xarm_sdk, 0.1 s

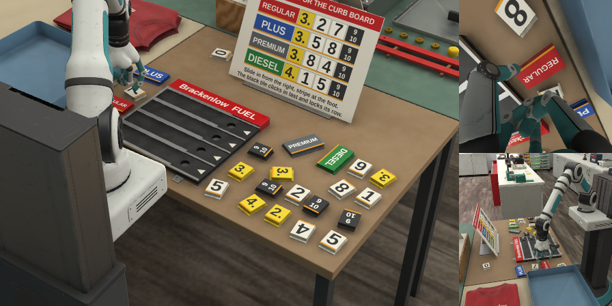R 526 320 58, -1 0 -100, 100 -2 -1, 63, tips 0 -53 147, -20 7 93, 19 27 146, -19 27 146, 13 4 121. Base. Camera -823 -895 1280, 65 42 -63, 54 -84 0
arm.set_servo_cartesian([525.9, 320.3, 58.2, -179.3, 0.0, 88.7])
arm.set_gripper_position(341)
arm.move_thumb(0.0, -53.2, 146.6)
arm.move_index(-20.1, 6.6, 92.9)
arm.move_middle(19.2, 26.9, 146.5)
arm.move_ring(-19.2, 26.9, 146.5)
arm.move_little(12.7, 4.4, 121.0)
base.move(0.0, 0.0, 0.0)

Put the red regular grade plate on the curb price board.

arm.set_servo_cartesian([525.3, 318.7, 58.0, -179.3, 0.0, 88.7])
arm.set_gripper_position(340)
arm.move_thumb(0.0, -53.4, 146.4)
arm.move_index(-20.1, 6.3, 93.3)
arm.move_middle(19.4, 27.1, 146.4)
arm.move_ring(-19.4, 27.1, 146.4)
arm.move_little(14.5, 4.8, 119.0)
